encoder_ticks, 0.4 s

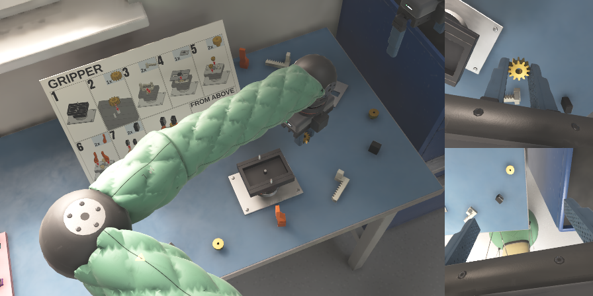R joints 109 52 -91 116 -74 97 -115, 668 -214 287, 0 0 -100, 0 -100 0, 110. L joints 106 32 -108 113 98 -75 89, 685 27 95, 1 0 -100, 19 -98 0, 26. Torso joints 520. Camera 258 396 969, 49 -19 -85, -48 -87 -8
3292,2635,1009,3363,1211,3153,738,110,3249,2408,816,3330,3158,1190,3061,26,520

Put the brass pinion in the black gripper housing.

3292,2636,1009,3361,1211,3153,736,110,3278,2532,805,3396,3162,1162,2961,21,519
